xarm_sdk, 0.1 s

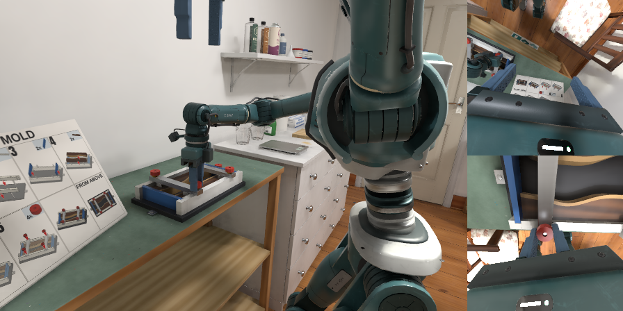R 462 -31 923, 0 0 -100, 1 -100 0, 29. L 331 251 1309, 0 0 -100, 0 100 0, 110. Base. Camera 125 728 1262, 28 -92 -28, -95 -30 4
right.set_servo_cartesian([462.2, -30.8, 923.4, -179.8, 0.3, 0.3])
right.set_gripper_position(224)
left.set_servo_cartesian([331.4, 251.4, 1308.7, 180.0, 0.0, -180.0])
left.set_gripper_position(850)
base.move(0.0, 0.0, 0.0)

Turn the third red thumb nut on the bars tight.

right.set_servo_cartesian([463.8, -29.6, 925.3, -180.1, -0.1, -27.2])
right.set_gripper_position(149)
left.set_servo_cartesian([331.7, 251.7, 1308.5, 180.0, 0.0, -180.0])
base.move(0.2, -0.1, 0.0)
